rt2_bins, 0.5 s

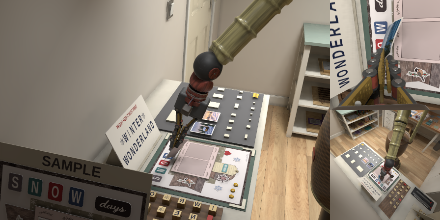R 654 269 101, 28 -1 -96, -96 0 -29, 0. Base. Camera 415 1258 729, 24 -86 -45, -96 -29 4

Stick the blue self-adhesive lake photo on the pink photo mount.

0 100 138 111 127 126 127 255 128 128 128
